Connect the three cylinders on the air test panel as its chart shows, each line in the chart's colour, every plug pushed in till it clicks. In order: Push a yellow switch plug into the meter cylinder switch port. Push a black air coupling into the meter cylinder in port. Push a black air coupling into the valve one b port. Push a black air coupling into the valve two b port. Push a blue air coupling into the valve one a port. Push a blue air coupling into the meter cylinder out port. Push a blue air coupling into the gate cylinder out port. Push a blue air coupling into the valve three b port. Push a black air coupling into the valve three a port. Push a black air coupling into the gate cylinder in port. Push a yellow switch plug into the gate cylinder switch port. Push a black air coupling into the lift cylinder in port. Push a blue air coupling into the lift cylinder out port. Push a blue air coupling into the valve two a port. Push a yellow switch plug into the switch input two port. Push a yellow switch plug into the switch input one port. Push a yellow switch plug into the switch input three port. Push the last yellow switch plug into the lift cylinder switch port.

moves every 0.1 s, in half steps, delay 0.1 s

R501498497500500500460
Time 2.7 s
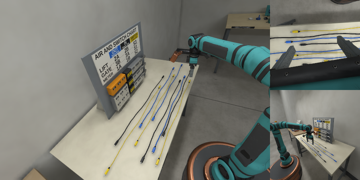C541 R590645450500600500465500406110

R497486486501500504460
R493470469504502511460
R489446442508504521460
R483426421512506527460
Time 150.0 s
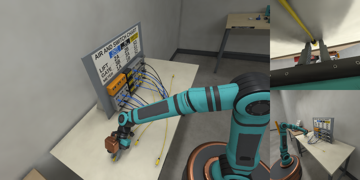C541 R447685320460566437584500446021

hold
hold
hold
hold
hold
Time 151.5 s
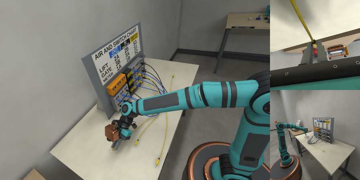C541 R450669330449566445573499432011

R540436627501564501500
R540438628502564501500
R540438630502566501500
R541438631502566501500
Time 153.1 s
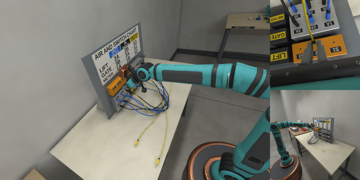C541 R466634415435566537450500413011

hold
hold
hold
R497498502
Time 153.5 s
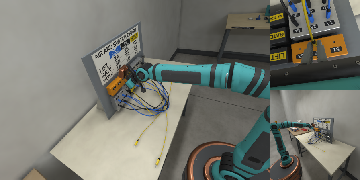C541 R465634415434566537450500413011

R493498504
R491498505
R490498503
R490496503
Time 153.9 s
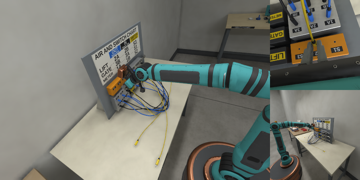C541 R464634416434566537450500413011

R490496506
R490496506
R490498506
R490498506
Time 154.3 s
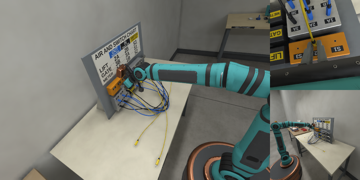C541 R462634417435566537450500413011

R490498506
R488498507
R486498508
R488498507
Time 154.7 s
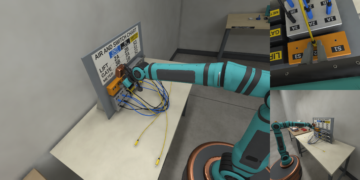C541 R461634418435566537450500413011

hold
hold
R497498502
R500498500501500502515
R502498499501500502510
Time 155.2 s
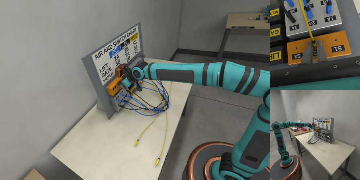C541 R460634418435566537450500413011

hold
hold
R507492496
R519480489
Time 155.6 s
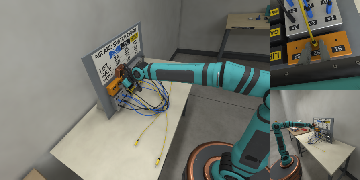C541 R460634418435566537450500413021

R536466475
R559456450500492500500
R575460425500480500500
R574492402500464500500
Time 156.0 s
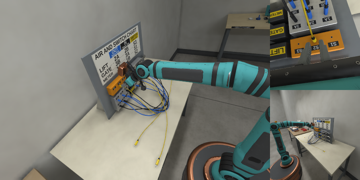C541 R468628412434566535453500412021

R566526386500450500500
R556554378500442500500
R554562377500438500500
R553564375498436500500
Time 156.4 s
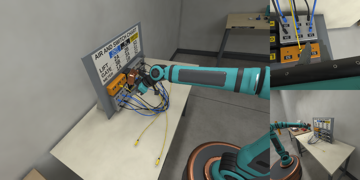C541 R480633391426566514482501402021

R554564376498436500500
R554564374498436500500
R557566376498436500500
R558566376498436500500
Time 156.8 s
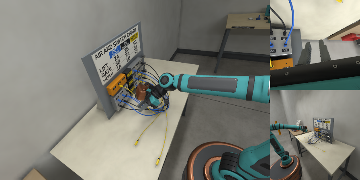C541 R489645369426566484522501402021

R560566375499436498500
R561566376499434497500
R563566377498434499500
R563564381498436499500
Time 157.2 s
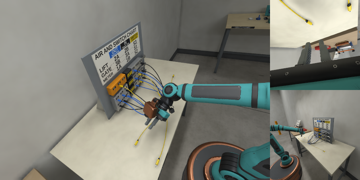C541 R500658346439566456559501419021

R560562387498440499500
R552552405499448499500
R542540428499460498500
R524522458499476498500
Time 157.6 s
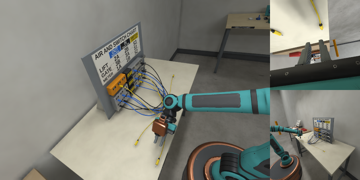C541 R510669326458566438583501444021

hold
R504502495
hold
R502498499
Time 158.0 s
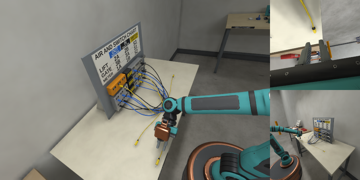C541 R512671323463566435587500450021

R501500497
R494510485
R485522469
R477534456500502500500
R475538452
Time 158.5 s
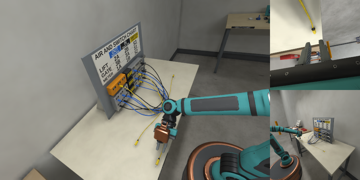C541 R511673320463566435587500451021

R483538462
R489534476
R495528487
R499524494
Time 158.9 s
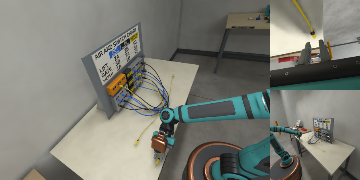C541 R507680313462566435587500450021

R500520496
R501518497
R501512497
hold
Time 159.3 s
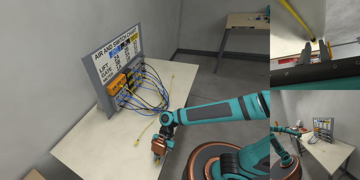C541 R506685312462566435587500450021

hold
R502498499500500500478
hold
hold
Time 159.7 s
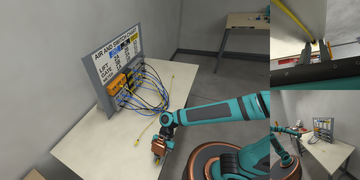C541 R506685312462566435586500450015

hold
R501494502
R499476503500502500500
R498450508500506500500
R488424528500516500500
